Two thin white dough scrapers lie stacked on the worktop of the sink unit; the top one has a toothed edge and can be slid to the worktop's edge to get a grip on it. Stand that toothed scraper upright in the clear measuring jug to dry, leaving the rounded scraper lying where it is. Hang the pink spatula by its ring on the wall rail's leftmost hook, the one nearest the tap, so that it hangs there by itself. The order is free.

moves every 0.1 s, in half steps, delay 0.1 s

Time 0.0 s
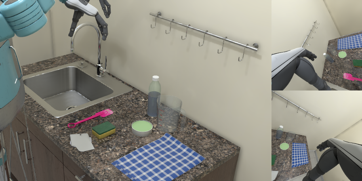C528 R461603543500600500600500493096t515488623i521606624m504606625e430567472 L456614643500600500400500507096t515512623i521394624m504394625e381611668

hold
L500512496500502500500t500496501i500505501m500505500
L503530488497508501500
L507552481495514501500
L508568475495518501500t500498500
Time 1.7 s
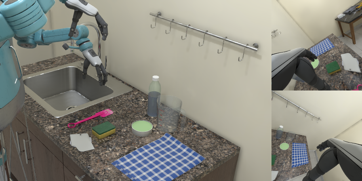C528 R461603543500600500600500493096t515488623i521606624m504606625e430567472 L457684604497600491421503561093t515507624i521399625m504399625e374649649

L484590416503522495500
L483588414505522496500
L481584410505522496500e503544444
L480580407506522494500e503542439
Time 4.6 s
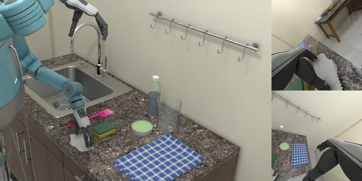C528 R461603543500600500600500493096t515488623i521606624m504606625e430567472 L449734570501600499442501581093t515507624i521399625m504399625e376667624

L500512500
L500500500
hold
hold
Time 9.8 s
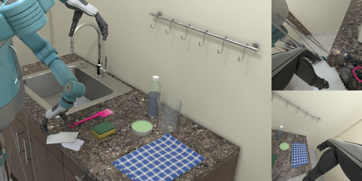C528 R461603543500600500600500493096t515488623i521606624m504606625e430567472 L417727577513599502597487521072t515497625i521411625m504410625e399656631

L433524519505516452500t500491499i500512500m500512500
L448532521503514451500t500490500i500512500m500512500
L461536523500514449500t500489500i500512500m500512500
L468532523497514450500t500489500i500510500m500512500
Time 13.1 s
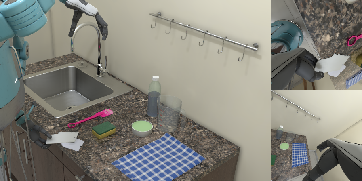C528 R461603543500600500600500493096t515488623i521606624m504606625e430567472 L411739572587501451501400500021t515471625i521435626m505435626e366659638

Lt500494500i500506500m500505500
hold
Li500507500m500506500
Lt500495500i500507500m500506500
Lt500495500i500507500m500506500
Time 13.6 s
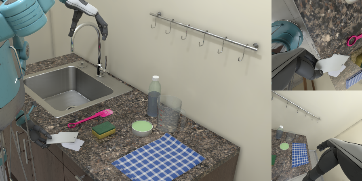C528 R461603543500600500600500493096t515488623i521606624m504606625e430567472 L411739572587501451501400500010t515466625i521442626m505441626e366659638

Lt500495500i500507499m500506500
Lt500495500m500506500
Lt500499499m500501499
Lt501484494i499512495m500504497
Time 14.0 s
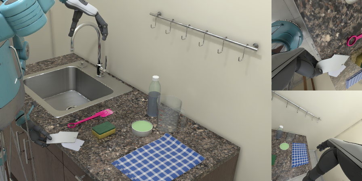C528 R461603543500600500600500493096t515488623i521606624m504606625e430567472 L411739572587501451501400500000t515462625i521448626m505447626e366659638

Lt504470485i498521490m500508494
Lt506461477i497528485m500512493
hold
Li497527484
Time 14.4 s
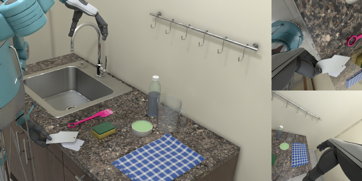C528 R461603543500600500600500493096t515488623i521606624m504606625e430567472 L411739572587501451501400500000t515459624i521449626m503448624e366659638

Li497528484m503512494
hold
hold
L500480500
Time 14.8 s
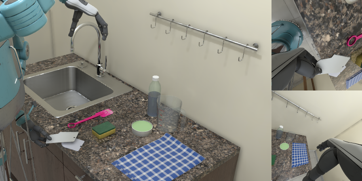C528 R461603543500600500600500493096t515488623i521606624m504606625e430567472 L411739572587501451501400500000t515459624i521449626m501449624e366659638

L503456499
L513436501496496500500
L530428501490490501500
L563434502477478503500
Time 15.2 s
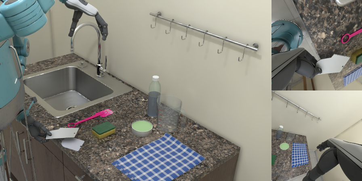C528 R461603543500600500600500493096t515488623i521606624m504606625e430567472 L413729572588500452501400502000t515459624i521449626m501449624e366654644

L595442504467468504500
L611446505461464503500
L615448505460464505500t505463478
L615448505459464504500e541504494
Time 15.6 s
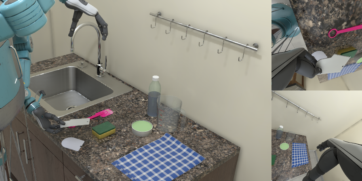C528 R461603543500600500600500493096t515488623i521606624m504606625e430567472 L430718573595495471502402522000t515459624i521449626m501449624e370653645

L616448508459464504500
L615450509460464505500
L616450512459464506500
L615450514459466506500
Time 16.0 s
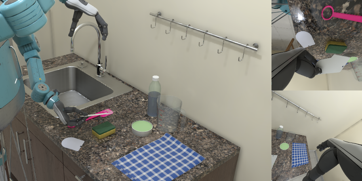C528 R461603543500600500600500493096t515488623i521606624m504606625e430567472 L454707576600494498495413549000t515459624i521449626m501449624e378655643

L611448516460466505500
L608448517460464505500
L605446518458464505500
L603444518458466505500t504463478i497528483m504512493
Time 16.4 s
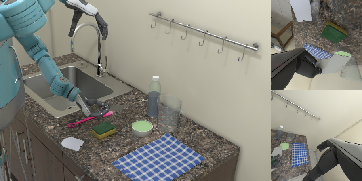C528 R461603543500600500600500493096t515488623i521606624m504606625e430567472 L481695580596503528481433572000t515459624i521449626m501449624e390656637

L599444521459466506500
L597444524459466506500
L594442525459464506500
L589440526460464509500
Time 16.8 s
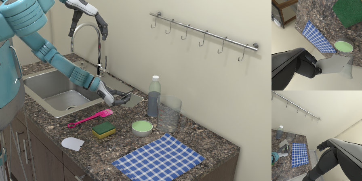C528 R461603543500600500600500493096t515488623i521606624m504606625e430567472 L501684585586519548464456582000t515459624i521449625m501449624e402655630

L584440526460466509500
L581442529458466508500
L577442531458466508500
L570444534458466508500
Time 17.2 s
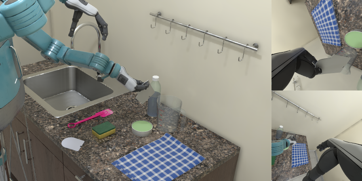C528 R461603543500600500600500493096t515488623i521606624m504606625e430567472 L517673591572538558447475581000t515459624i521449625m501449624e412652624

L568446535459466506500
L566450538459466506500
L563454544461466507500
L555462544462468506500i497529483m504513492
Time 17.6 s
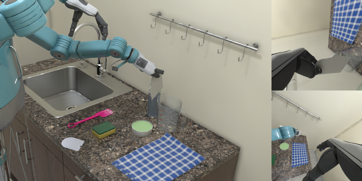C528 R461603543500600500600500493096t515488623i521606624m504606625e430567472 L532662599552562559427496568000t515459624i521449625m501449624e427641614

L548470540466470503500
L537478531471476502500
L528484523477480503500
L518490517485486503500
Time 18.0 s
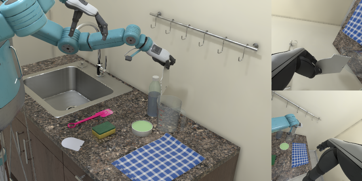C528 R461603543500600500600500493096t515488623i521606624m504606625e430567472 L541657606539576552416507553000t515459624i521449625m501449624e433634610

L512494512490490501500
L506498506
hold
L500500500500500500500
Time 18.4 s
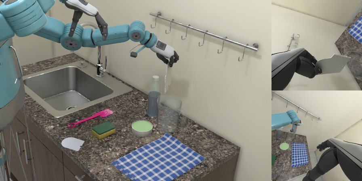C528 R461603543500600500600500493096t515488623i521606624m504606625e430567472 L543655608534581548412510546000t515459624i521449625m501449624e436629608

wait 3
R500504500
R500510500e498506499 Le501506505
R500516500e498510499 Le503510506
R500520500e498516499 L501498503e504514505
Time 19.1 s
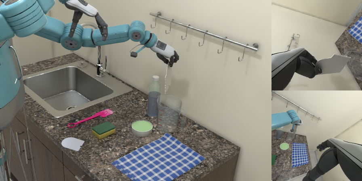C528 R461604543500600500600500493096t515488623i521606624m504606625e430567472 L543655608534581548412510546000t515459624i521449625m501449624e436629608

R500522500e498520499 Le503516502
R500528500e500524500 Le505520503
R500532500e500528500 Le505522503
R500536500e500532500 Le508524502
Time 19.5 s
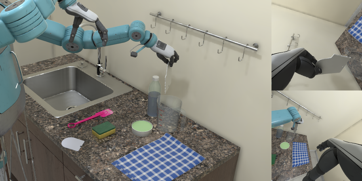C528 R461610543500600500600500493096t515488623i521606624m504606625e429573472 L543655608534581548412510546000t515459624i521449625m501449624e437634609

R500538500e501536498 L500498500t503463478i498530482m504514492e508526502
R500542500e503538499 Le508526502
R500544500e503540499 Le508526502
R500544500e503540499 Lm503513493e510524503
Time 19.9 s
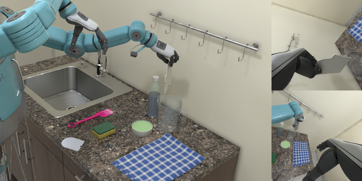C528 R461619543500600500600500493096t515488623i521606624m504606625e430581472 L543655608534581548412510546000t514459624i520449625m503449624e439639610

R501544498e503542499 Le511524502
R501546498e503542499 Le511524502
R500546500e504542500 Lm504514491e512524500
R500544500e504540500 Le512524500
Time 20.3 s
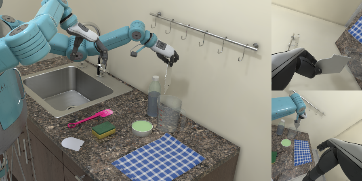C528 R461627543500600500600500493096t515488623i521606624m504606625e430587472 L543655608534581548412510546000t514459624i520449625m501449624e441643610

R500542500e504540500 Le512524500
R500540500e504540500 Lm502512493e512524500
R500536500e504540500 Le512522500
R500534500e504536500 Lm501511494e512520500
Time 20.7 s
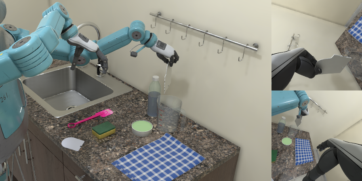C528 R461637543500600500600500493096t515488623i521606624m504606625e432598472 L543655608534581548412510546000t514459624i520449625m504448625e444650610

R500530500e504530500 L500502500e510518499
R499526502e502524501 Lm502512493e507514500
R499522502e502520501 Lm503514492e507510500
R500518500e501514498 Lm502513493
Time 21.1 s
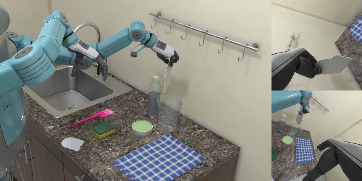C528 R461643543500600500600500493096t515488623i521606624m504606625e432604472 L543655608534581548412510546000t514459623i520450625m505448625e445653610

R500512500e501510498 Lm499509496
L500502500
Lm500512494
hold
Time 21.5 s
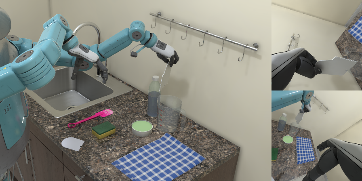C528 R461645543500600500600500493096t515488623i521606624m504606625e432605472 L543655608534581548412510546000t513459623i520450625m505446626e446654610

R500502500
Lt507464479i498528483m501515492
hold
L503502499
L513508498
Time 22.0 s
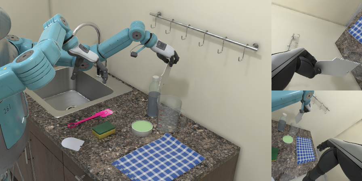C528 R461645543500600500600500493096t515488623i521606624m504606625e432605472 L543656608534581548412510546000t513459623i521450625m505446626e446654610

L523516497500502500500
L520532498
L512544500
L504542500498500499500
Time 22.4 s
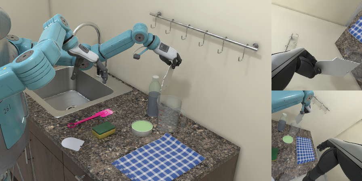C528 R461645543500600500600500493096t515488623i521606624m504606625e432605472 L547660608534581548412510546000t513459623i521450625m505446626e446654608

L500532500
hold
L500506500
Lt508464479
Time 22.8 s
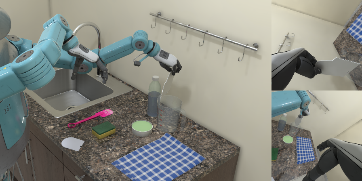C528 R461645543500600500600500493096t515488623i521606624m504606625e432605472 L547666608535581547412511546000t513459623i521450625m505446626e445657609

hold
hold
L501502498498500496500
L501504498496500491500
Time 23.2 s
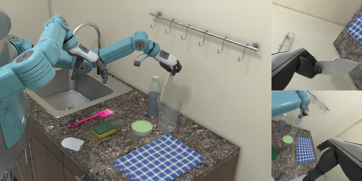C528 R461645543500600500600500493096t515488623i521606624m504606625e432605472 L547666608536581547412512546000t513459623i521450625m505446626e445657609

L502508501495500485500
L504510500492500482500
L503526499492500482500
L504540498494500483500
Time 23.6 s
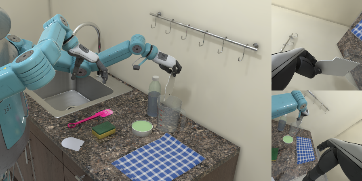C528 R461645543500600500600500493096t515488623i521606624m504606625e432605472 L548669607545578543414524545000t513459623i521450625m505446626e442665611

L503556499
L500564500t509464479m500515491
L500570500
L500570500m499514492
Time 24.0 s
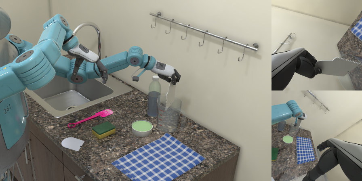C528 R461645543500600500600500493096t515488623i521606624m504606625e432605472 L549681607548577542415529545000t514459623i521450625m508447625e439673612

L500570500m496511494
L498568499
L498564499m499514492
L498558499t509464479m502516491
